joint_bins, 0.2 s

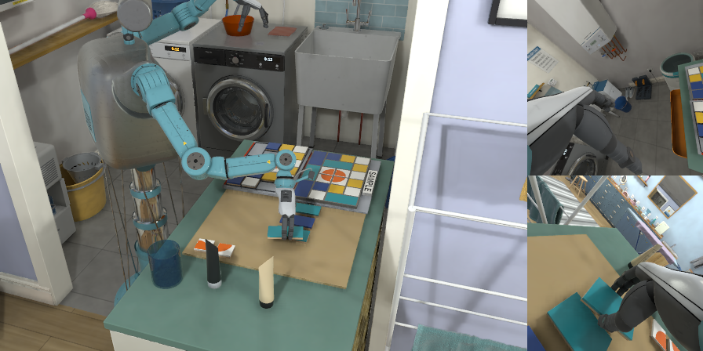R joints 9 48 15 73 5 -100 93, 293 -694 66, 0 -2 -100, -51 -86 2, 49, tips 15 15 124, 21 78 125, 4 78 125. L joints 103 9 -55 72 55 -108 49, 538 62 497, 0 0 -100, -100 0 0, 96, tips 15 12 123, 21 -106 124, 4 -106 125. Torso joints 497. Base. Camera -360 -1849 1084, 38 77 -52, 89 -45 -1

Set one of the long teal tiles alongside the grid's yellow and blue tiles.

110 124 125 165 131 128 115 89 128 128 128 128 128 128 128 128 128 128 128 128 128 128 128 128 255 128 128 128 128 128 128 128 128 128 128 128 128 128
